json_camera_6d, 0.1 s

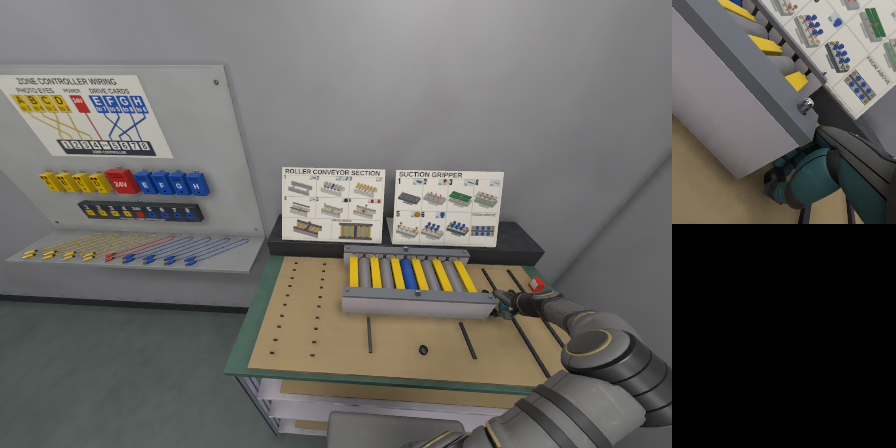R 530 291 756, 0 80 60, 5 -60 80, 17, tips 13 25 104, 18 54 105, 4 55 105. Base. Camera 715, 0 -80 -60
{"arm": {"position": [0.530, 0.291, 0.756], "rotation": [-0.999, -0.030, 0.044, 0.053, -0.601, 0.797], "gripper": 0.017, "thumb": [0.013, 0.025, 0.104], "index": [0.018, 0.054, 0.105], "middle": [0.004, 0.055, 0.105]}, "base": [0.000, 0.000, 0.000]}

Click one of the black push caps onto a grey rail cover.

{"arm": {"position": [0.530, 0.285, 0.751], "rotation": [-0.999, -0.030, 0.044, 0.053, -0.601, 0.797], "gripper": 0.002, "thumb": [0.015, 0.042, 0.098], "index": [0.017, 0.043, 0.101], "middle": [0.004, 0.050, 0.103]}, "base": [0.000, 0.000, 0.000]}
